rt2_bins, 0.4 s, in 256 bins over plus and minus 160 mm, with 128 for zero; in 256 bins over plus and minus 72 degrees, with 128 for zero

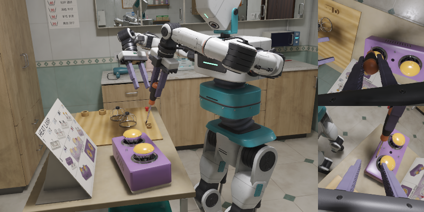R 409 -158 307, -1 57 -82, 97 21 14, 50. L 417 -14 312, 12 -36 -92, -13 92 -38, 31. Base. Camera 955 1045 625, -44 -85 -30, -88 47 -4

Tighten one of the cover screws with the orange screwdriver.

0 128 128 128 128 128 128 156 154 150 136 152 137 129 254 128 128 128
